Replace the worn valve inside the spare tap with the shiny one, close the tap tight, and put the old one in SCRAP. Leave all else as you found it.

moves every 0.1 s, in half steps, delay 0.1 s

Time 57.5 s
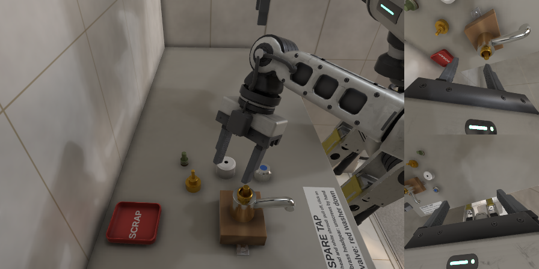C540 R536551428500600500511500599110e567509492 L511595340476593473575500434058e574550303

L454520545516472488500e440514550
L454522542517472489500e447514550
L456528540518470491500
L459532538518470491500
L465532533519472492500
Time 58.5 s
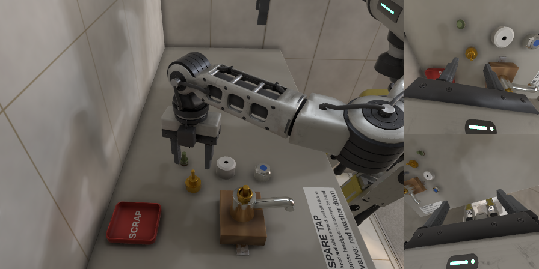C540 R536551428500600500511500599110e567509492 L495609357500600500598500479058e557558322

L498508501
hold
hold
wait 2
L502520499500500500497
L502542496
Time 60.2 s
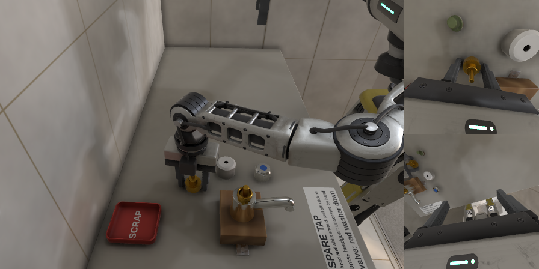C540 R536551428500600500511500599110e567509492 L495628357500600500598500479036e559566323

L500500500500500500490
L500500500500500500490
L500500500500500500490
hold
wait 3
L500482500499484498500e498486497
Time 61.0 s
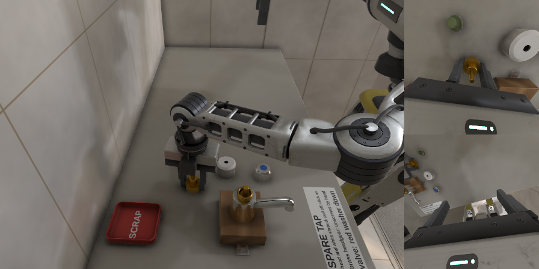C540 R536551428500600500511500599110e567509492 L495628357500600500598500479036e559566323

L503460498499468498500
L510432490500460500500
L519414482500460500500
L533410471500462500500
L546416461500462500500
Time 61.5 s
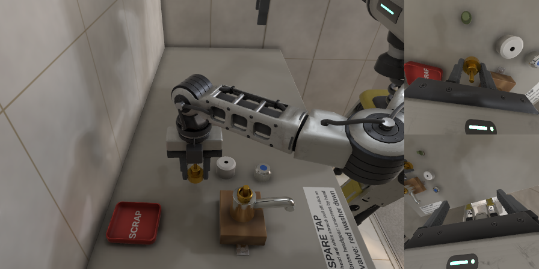C540 R536551428500600500511500599110e567509492 L498612354500600500600500509036e561559316

L554424452500462500500
L560432447499462498500
L562442446500462497500
L560450447502460499500
L552468453500460500500e557478460
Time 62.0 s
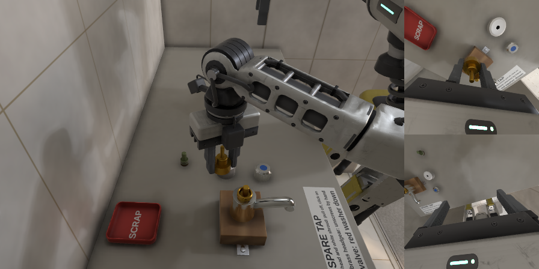C540 R536551428500600500511500599110e567509492 L513594340500600500590500544036e575552302

L543486464499464498500e548484470
L528506478499478498500e528490483
L514518489
L505514496
hold
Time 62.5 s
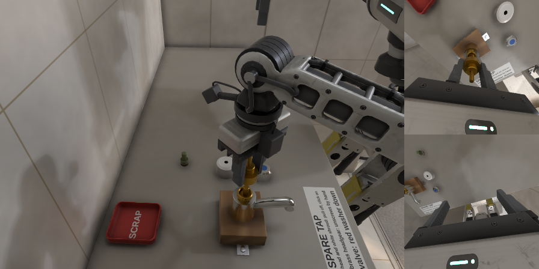C540 R536551428500600500511500599110e567509492 L521593333500600500579500562036e583550298

hold
hold
L498512501
L498528501
L500538500
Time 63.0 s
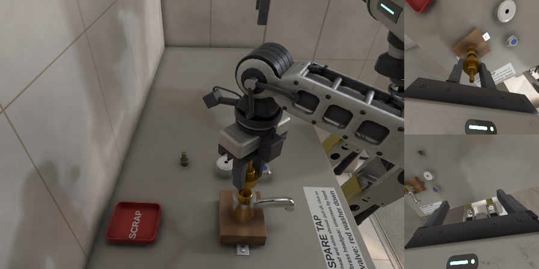C540 R536551428500600500511500599110e567509492 L521597333500600500579500561036e583551298

L502542499
L502536499
L500526500500508500500
L500512500500544500500
L500504500500586500500
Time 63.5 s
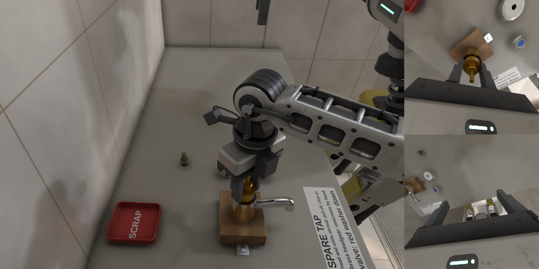C540 R536551428500600500511500599110e567509492 L521604333500600500586500551036e584553298

L500504500500608500500
L500504500503612500500
L500504500503612500500
L500504500500612500500
L500504500500612500500
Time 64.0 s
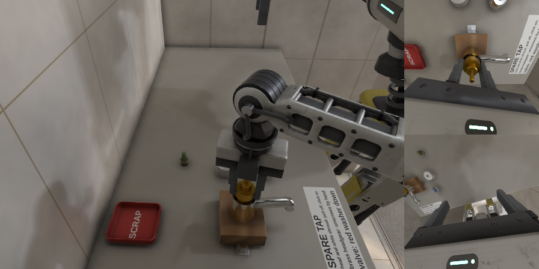C540 R536551428500600500511500599110e567509492 L521604333500600500589500454036e584553298

L500504500500612500500e503494498
L502504499500612500500
L502504499500612500500
L502504499502610499500
L502504499502610499500
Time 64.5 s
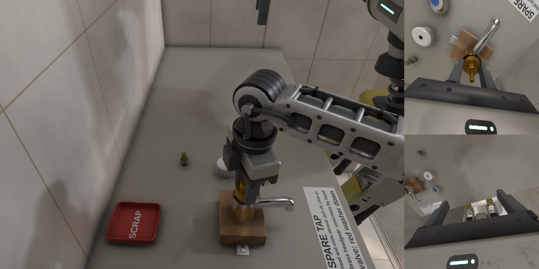C540 R536551428500600500511500599110e567509492 L521604333500600500508500400036e583552298

L502504499503612500500
L502504499503612500500
L502504499500612500500e503494498
L502504499500612500500
L502504499500612500500
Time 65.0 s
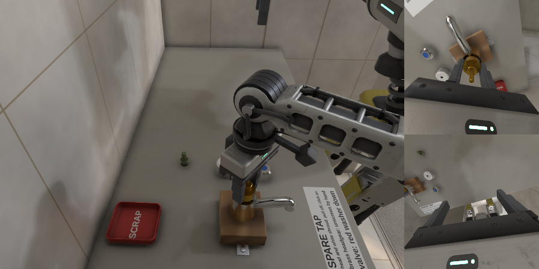C540 R536551428500600500511500599110e567509492 L521604333499600500419500442036e584552297

L500504497500610500500
L500504497500610500500
L500504497500612500500
L500504497500612500500
L500504497500612500500
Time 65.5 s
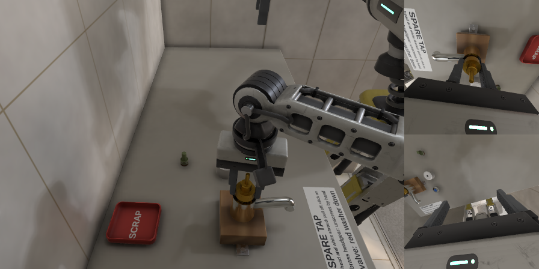C540 R536551428500600500511500599110e567509492 L521604333500600500408500539036e583552298

L500504497500612500500e503494498
L500504497501610502500
L500504497501610502500
L499504498501612502500
L499504498500612500500
